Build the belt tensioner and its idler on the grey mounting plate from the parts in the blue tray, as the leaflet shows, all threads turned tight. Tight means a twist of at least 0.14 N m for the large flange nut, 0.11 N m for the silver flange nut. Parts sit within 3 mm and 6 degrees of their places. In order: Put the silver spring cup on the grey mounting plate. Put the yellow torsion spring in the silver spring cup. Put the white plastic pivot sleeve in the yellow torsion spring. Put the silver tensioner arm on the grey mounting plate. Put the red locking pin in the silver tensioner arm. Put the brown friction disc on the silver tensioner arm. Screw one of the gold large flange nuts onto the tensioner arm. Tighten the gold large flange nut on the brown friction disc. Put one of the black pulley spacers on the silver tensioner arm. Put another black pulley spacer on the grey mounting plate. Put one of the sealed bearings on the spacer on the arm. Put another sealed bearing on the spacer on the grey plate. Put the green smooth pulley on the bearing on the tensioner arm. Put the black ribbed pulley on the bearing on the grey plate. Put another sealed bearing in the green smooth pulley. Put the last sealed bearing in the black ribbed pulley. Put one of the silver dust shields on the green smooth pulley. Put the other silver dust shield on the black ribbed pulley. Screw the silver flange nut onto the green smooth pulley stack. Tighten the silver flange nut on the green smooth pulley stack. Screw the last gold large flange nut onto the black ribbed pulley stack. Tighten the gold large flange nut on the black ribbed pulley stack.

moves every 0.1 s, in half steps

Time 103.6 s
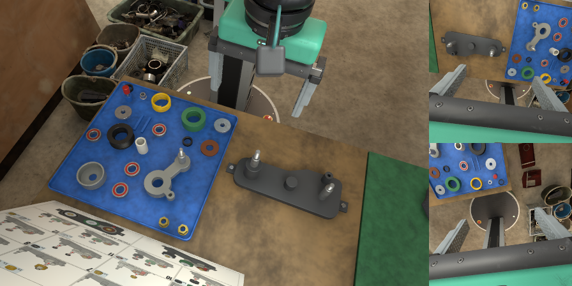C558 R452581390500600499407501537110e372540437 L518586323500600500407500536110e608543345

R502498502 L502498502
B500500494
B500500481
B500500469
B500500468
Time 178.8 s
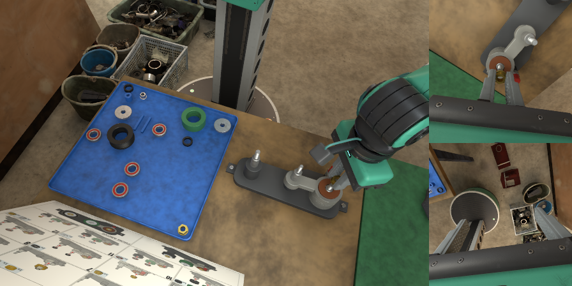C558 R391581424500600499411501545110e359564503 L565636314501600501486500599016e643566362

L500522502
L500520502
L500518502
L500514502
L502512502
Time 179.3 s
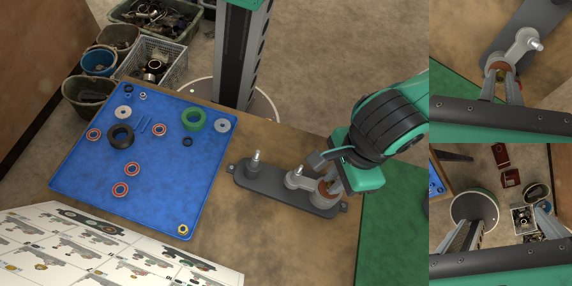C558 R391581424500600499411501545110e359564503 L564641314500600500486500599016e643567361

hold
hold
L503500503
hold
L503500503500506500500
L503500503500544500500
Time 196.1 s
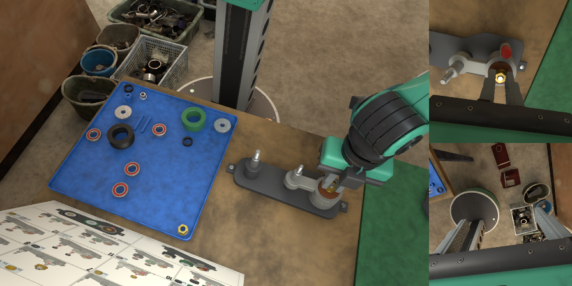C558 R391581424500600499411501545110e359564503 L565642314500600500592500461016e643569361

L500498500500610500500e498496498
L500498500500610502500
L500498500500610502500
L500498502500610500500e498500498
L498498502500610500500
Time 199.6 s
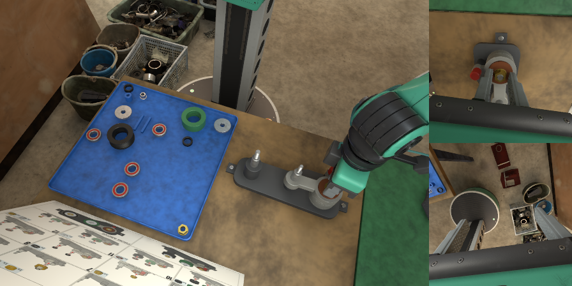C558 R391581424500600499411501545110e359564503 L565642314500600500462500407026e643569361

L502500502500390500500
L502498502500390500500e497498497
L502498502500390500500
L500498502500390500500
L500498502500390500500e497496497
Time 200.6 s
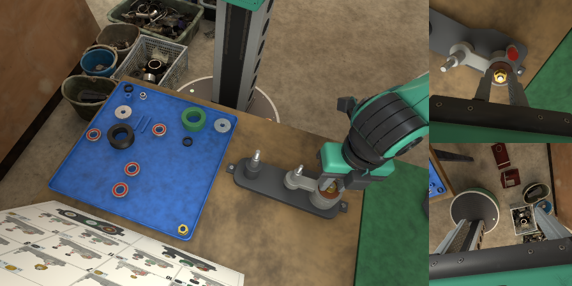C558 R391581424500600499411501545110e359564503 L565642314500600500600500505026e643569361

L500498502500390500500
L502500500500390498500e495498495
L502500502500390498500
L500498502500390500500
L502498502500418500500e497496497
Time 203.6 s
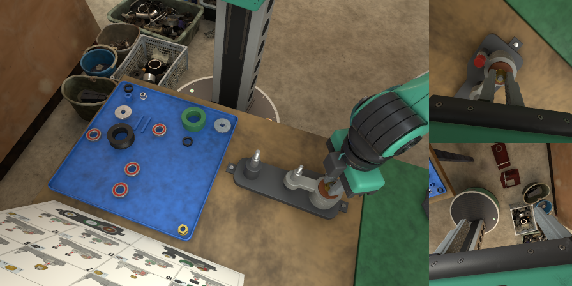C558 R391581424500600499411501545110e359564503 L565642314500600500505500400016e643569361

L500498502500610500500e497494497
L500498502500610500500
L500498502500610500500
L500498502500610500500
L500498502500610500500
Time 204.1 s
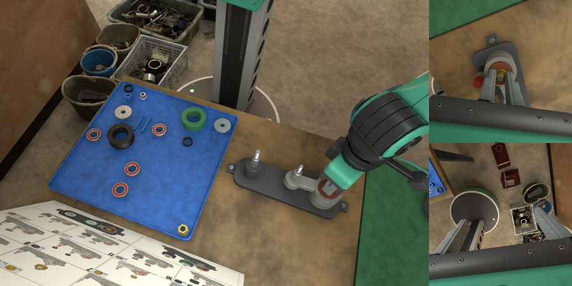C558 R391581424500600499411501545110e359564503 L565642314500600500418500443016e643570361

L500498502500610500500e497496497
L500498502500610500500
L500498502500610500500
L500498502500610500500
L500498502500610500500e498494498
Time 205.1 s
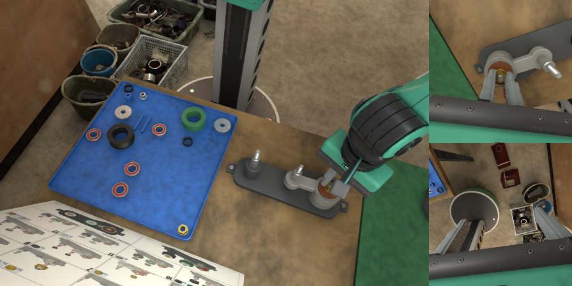C558 R391581424500600499411501545110e359564503 L565642314500600500435500576016e643570361

L502498502500500500510
hold
hold
L500498502
L500498502500490500500
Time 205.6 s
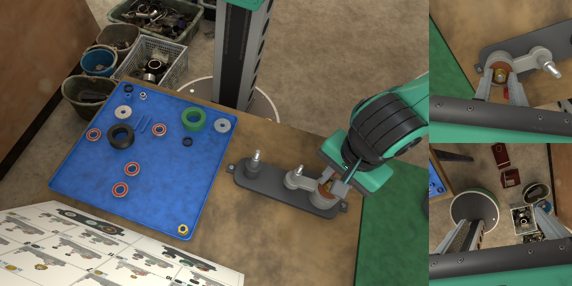C558 R391581424500600499411501545110e359564503 L565642314500600500435500576026e643570361

L500498502500454500500
L502498502500418500500
L502498502500400500500e497498497
L502498502500396500500
L500498502500396500500
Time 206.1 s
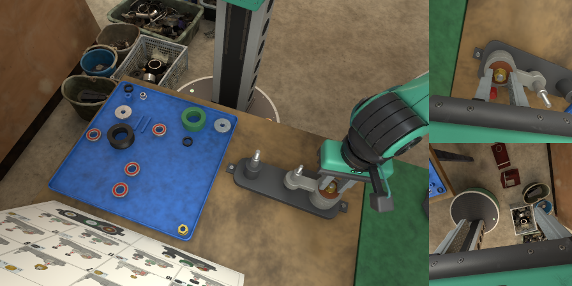C558 R391581424500600499411501545110e359564503 L565642314500600500400500508026e643570361

L502500502500396500500e497496497
L502498500500396500500
L500496500500396500500
L500498502500396500500
L502500502500396500500e497496497
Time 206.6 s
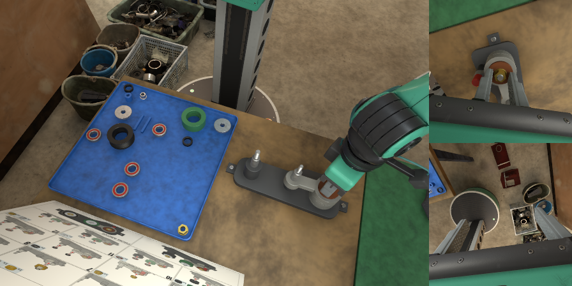C558 R391581424500600499411501545110e359564503 L565642314500600500436500423026e643570361

L502498502498396500500
L500498502498396500500
L500498502500396500500
L502498502500396500500e497496497
L502498502500398500500
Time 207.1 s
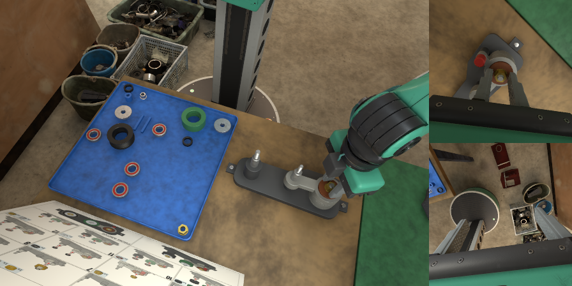C558 R391581424500600499411501545110e359564503 L565642314501600500526500403026e643569361

L500498502500398500500
L500498502500396500500
L502498502500396500500e497494497
L502498502500396500500
L500498500498396500500
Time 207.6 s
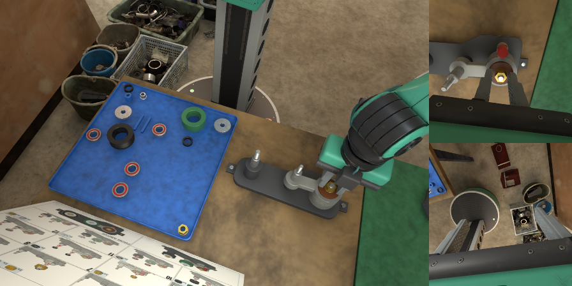C558 R391581424500600499411501545110e359564503 L565642314500600501594500465026e643569361

L500500502498396500500
L502498502500406500500
L502498502500442500500
hold
hold
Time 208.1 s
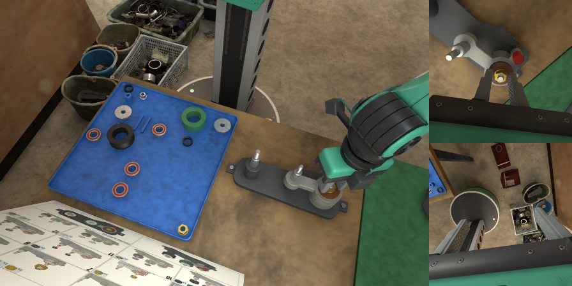C558 R391581424500600499411501545110e359564503 L565642314500600500598500518026e643570361

L500498502500500500474
hold
hold
hold
hold
L500500502500528502500e500494500
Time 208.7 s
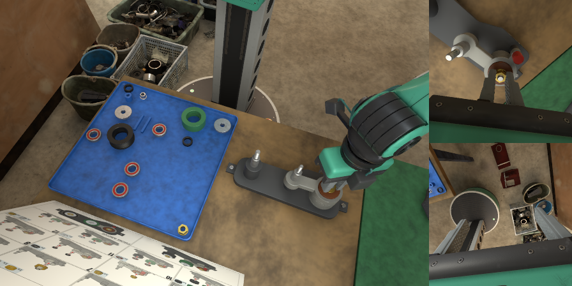C558 R391581424500600499411501545110e359564503 L565642314500600500599500517016e643570361

L500500502500570502500
L500500502500596500500
L500500502500604500500
L500500502500606500500e497496497
L500500502500606500500
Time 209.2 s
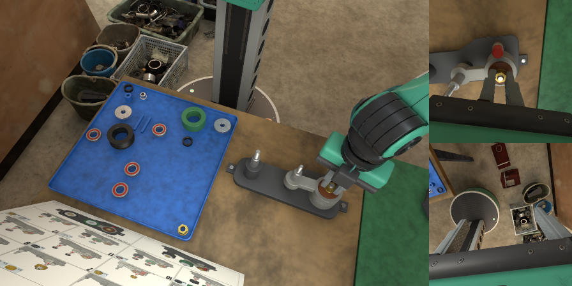C558 R391581424500600499411501545110e359564503 L565642314500600500575500434016e643569361

L500500502500606500500
L500500502500606500500
L500500502500606500500e498498498
L500500502500606500500
L500500502500608500500
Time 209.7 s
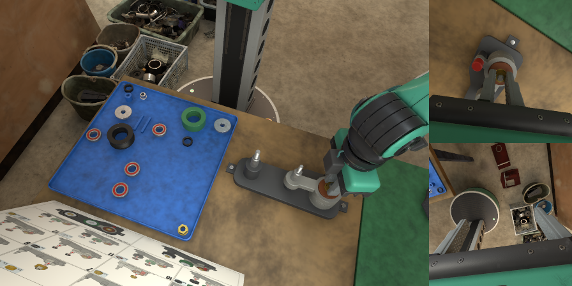C558 R391581424500600499411501545110e359564503 L565642314500600500489500401016e643569361

L500500502500606500500e497498497
L500500502500606500500
L500500502500606500500
L500500502500606500500
L500500502500606500500e497494497
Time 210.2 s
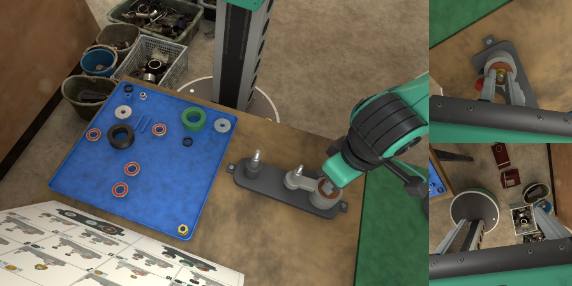C558 R391581424500600499411501545110e359564503 L565642314500600500411500454016e643570361

L500500502500606500500
L500500502500604500500
L500500502500606500500
L500500502500606500500e498498498
L500500502500580500500
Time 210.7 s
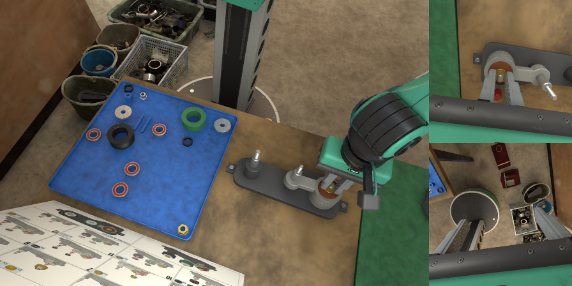C558 R391580424500600499411501545110e359564503 L565642314500600500411500545016e643570361

L502500502500536500500
L502500502500510500500
hold
L502500502500502500510
L500500502500500500509
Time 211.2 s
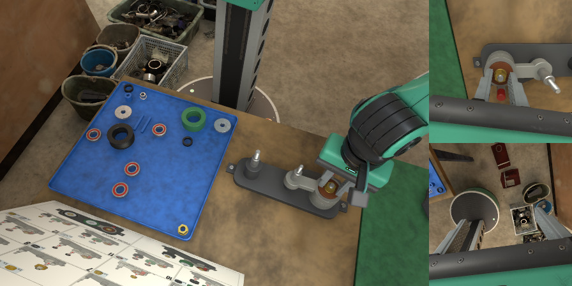C558 R391581424500600499411501545110e359564503 L565643314500600500415500552026e643570361

L500498502
hold
hold
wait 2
L502484502
L500468502500500500510
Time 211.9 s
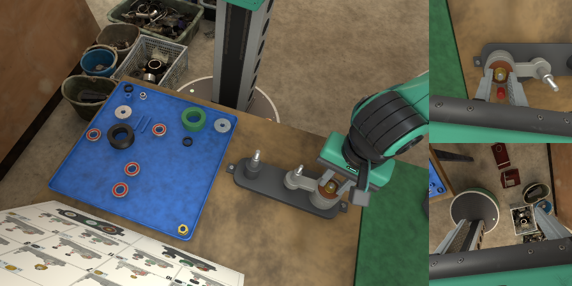C558 R391581424500600499411501545110e359564503 L565641314500600500415500552026e643570362

L490442506500496500500
L479424514500490500500
L454424524500484500500e478468481
L431438534500482500500
L415458540500480500500
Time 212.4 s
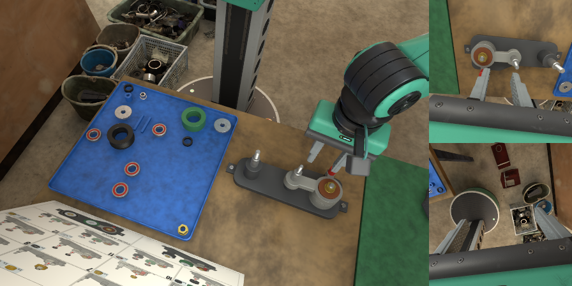C558 R391581424500600499411501545110e359564503 L553624319500600500409500542035e639564358

L408478543500478500500
L406494547500478500500e431460450
L406502547502478500500
L408510547502476500500
L408518547500474502500
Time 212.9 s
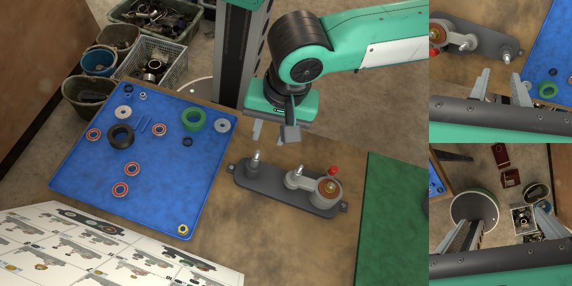C558 R391581424500600499411501545110e359564503 L528624331501600500402501521035e621555345

L408524545500476502500e408480455
L410528544500476502500
L411534542500476502500
L413542542500476502500
L417548541502476502500e398510469
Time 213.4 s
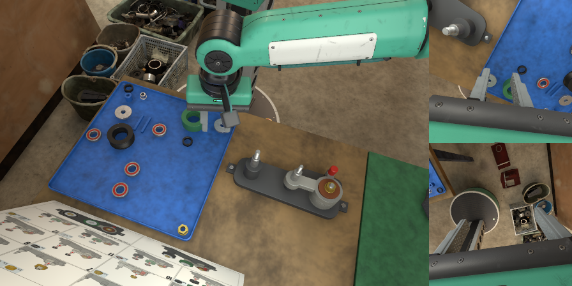C558 R391581424500600499411501545110e359564503 L504633342501600500400501499035e595552335

L424554538502476502500e401512476
L437560533500478500500
L452560524500480500500
L475548513500482502500
L491532504500484502500
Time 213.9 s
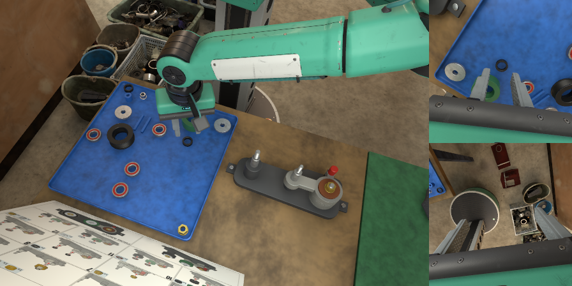C558 R391581424501600499411501545110e359564503 L491648348501600500402501480035e575557330

L500516502500490502500
hold
hold
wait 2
L504498501
L504498499
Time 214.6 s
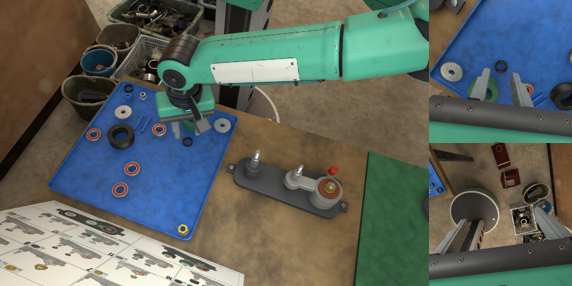C558 R391581424501600499411501545110e359564503 L491649349500600500403500477035e574559330

L504498499
hold
hold
L502508500
L502520500
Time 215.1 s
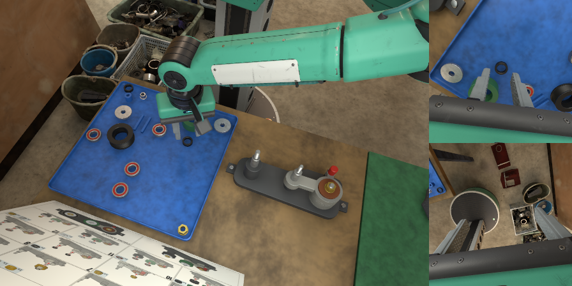C558 R391581424500600499411501545110e359564503 L491651348500600500403500477035e574560329

L502532498
L500536498
L502530498
L502518500
hold
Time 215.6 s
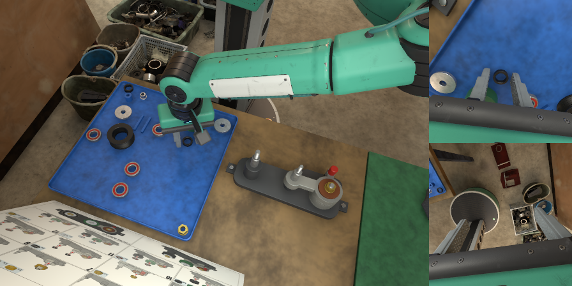C558 R391581424500600499411501545110e359564503 L491658348500600500403500477035e573564329

hold
L502498500500500500465
hold
hold
hold
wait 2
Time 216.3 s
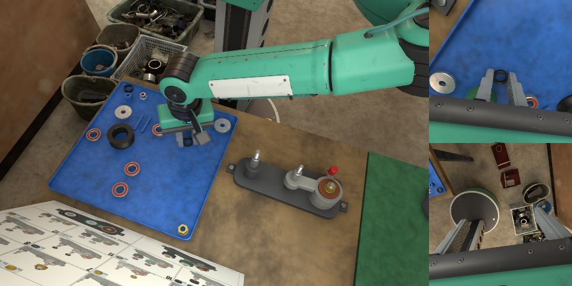C558 R391581424500600499411501545110e359564503 L491658348501600500403501477023e573564329

L502484502
L504466501e505478503
L509440498500498502500e517464508
L518422494500496500500
L538416484500494500500
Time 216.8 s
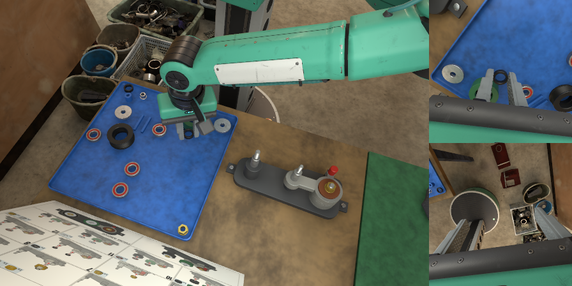C558 R391581424501600499411501545110e359564503 L492646347500600500403500476023e577557330

L559422474500492500500
L577432466500490500500
L586444462500488498500e594480527
L589454458500486498500e595488532
L592462457500488500500e596500536
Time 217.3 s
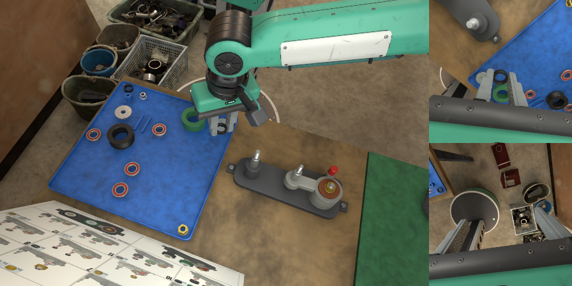C558 R391581424500600499411501545110e359564503 L511630338500600500406500466023e601551337

L594468455500488500500e594510539
L596472454500486498500e587516540
L596480454500486498500e581518543
L596488454498486500500e574524543
L589498458498488500500e567524542
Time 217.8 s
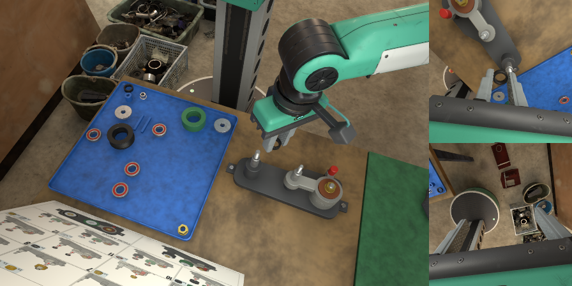C558 R391581424501600499411501545110e359564503 L536624326499600500411500455023e626555349

L578506464500488498500
L550514476500490498500
L527518490500492498500
L509512498498494500500
L502504500
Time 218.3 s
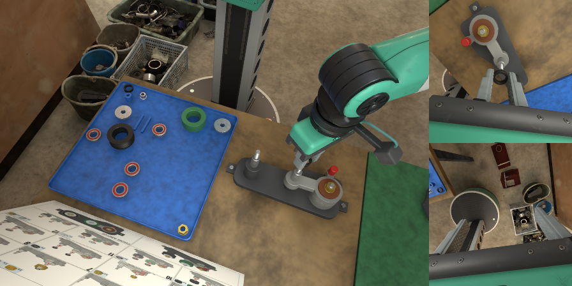C558 R391581424500600499411501545110e359564503 L548627320500600500415500448023e634560354

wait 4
L500498502
hold
L500498502
hold
L500498502
hold
L502506502
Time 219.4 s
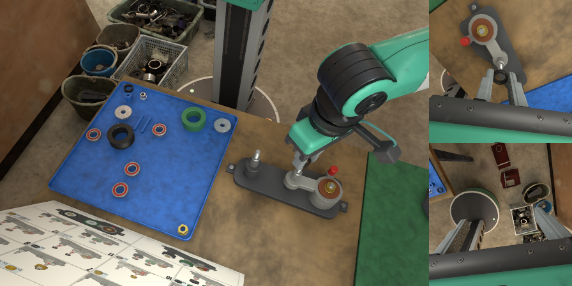C558 R391581424500600499411501545110e359564503 L548627320500600500415500448023e634560354

L502516500502500500500
L502528500
L500536500
L502536500
L502530500
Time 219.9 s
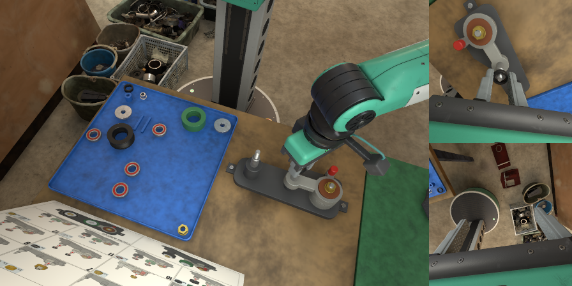C558 R391581424500600499411501545110e359564503 L548635320500600501415500448023e633562353

L502526502
L502524502
L502528502
L500534502
L500526502e488502491
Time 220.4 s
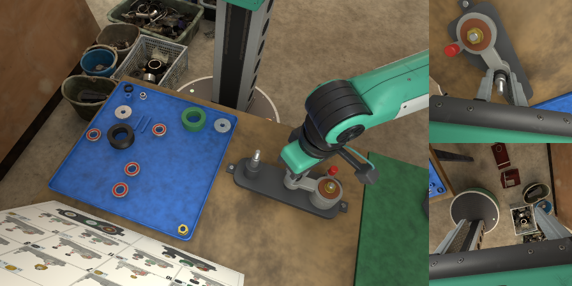C558 R391581424500600499411501545110e359564503 L548644320500600501415501448023e632564351

L500514502e491496494
L500504502
hold
hold
L500500502500500500510
hold
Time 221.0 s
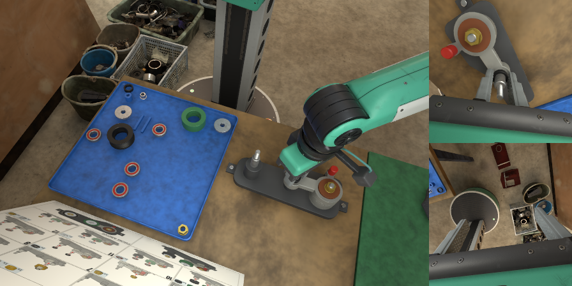C558 R391581424500600499411501545110e359564503 L548645320500600501415500448033e632564351

hold
hold
hold
hold
L502482502
L502464502
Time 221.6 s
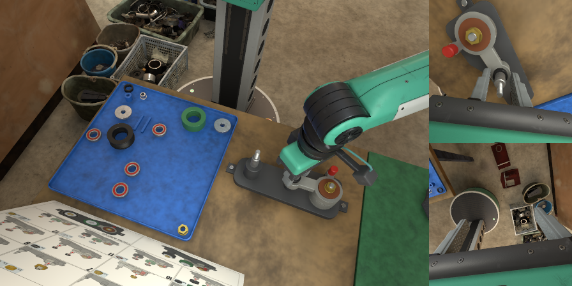C558 R391581424500600499411501545110e359564503 L548643320500600501415500448033e632564351

L502442502
L499426504
L487430511500504500500
L470446522500508500500
L444468541500512498500e461466475
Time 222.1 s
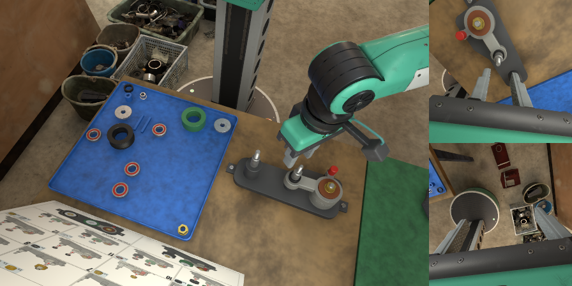C558 R391581424500600499411501545110e359564503 L543627323500600501413500451033e632560352

L422484556500516498500e439462462
L412496562500518500500e426468457
L409502566500520500500e420474455
L409508566500522502500e413480456
L409510566502522502500e405482458
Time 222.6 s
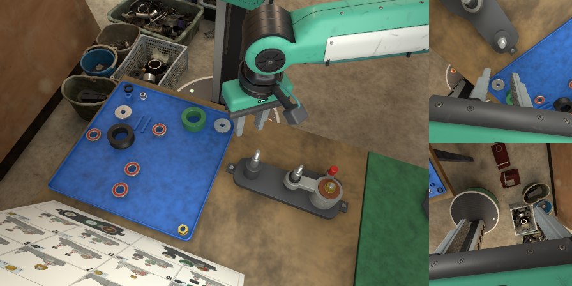C558 R391581424500600499411501545110e359564503 L520627339501600500405501467033e612552341

L410512564502522502500e400486461
L410514564500522502500e393488466
L412518564500522500500e390492469
L412518564500524500500e387498475
L412520562500524502500e383502482
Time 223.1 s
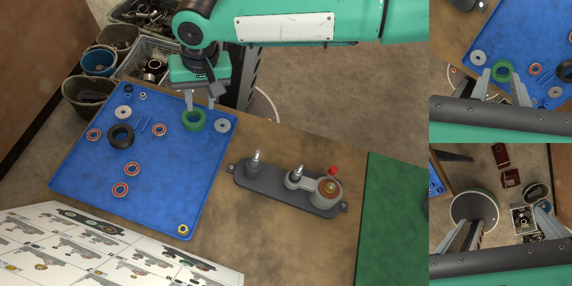C558 R391581424500600499411501545110e359564503 L495632356501600500401501488033e583549333

L412522562502524502500e386506489
L412522562502524502500
L414524563500524502500
L414524563500522502500
L416526563500522502500
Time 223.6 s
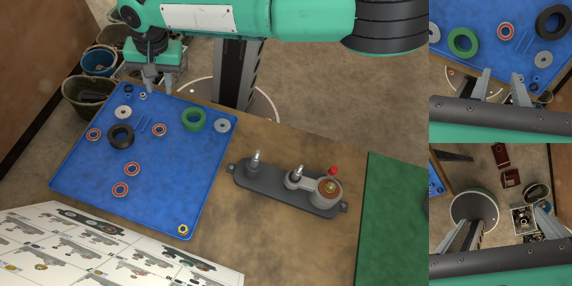C558 R391581424500600499411501545110e359564503 L472639372501600500400501509033e552552332

L417530561500522502500e389524520
L417532559500522502500e394526525
L424534555502520500500e406528528
L436536547502518500500e420534527
L458532532500518502500
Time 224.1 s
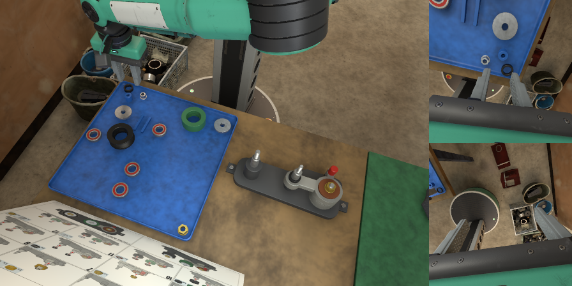C558 R391581424501600499411501545110e359564503 L451648387501600500404501528033e526559339

L478524518500516502500
L492512506
L502502502500502502500
hold
hold
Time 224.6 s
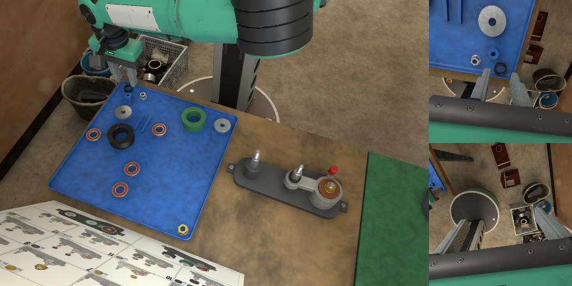C558 R391581424500600499410501545110e359564503 L450651388500600500406500533033e522561341

hold
hold
L504498499
hold
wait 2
L504498501500500500467
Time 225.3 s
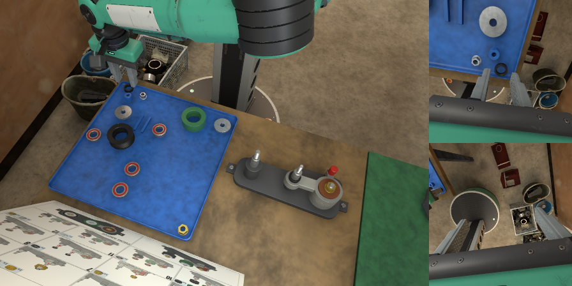C558 R391581424501600499411501545110e359564503 L450650388500600500406500533033e522561340

hold
hold
hold
hold
hold
L502504500
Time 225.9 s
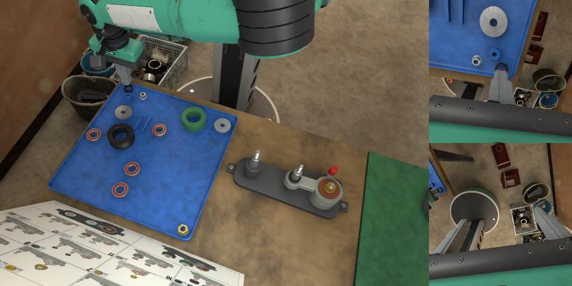C558 R391581424501600499411501545110e359564503 L450651388500600500406500533000e522561340

L502512500
L500518500
L500522500
L500522500
L502516500
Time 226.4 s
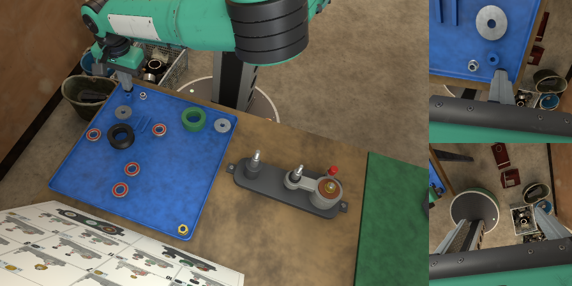C558 R391581424501600499411501545110e359564503 L449656387500600500406500533000e521564340

hold
hold
L506504499
L511504498
L515504495
L522504493
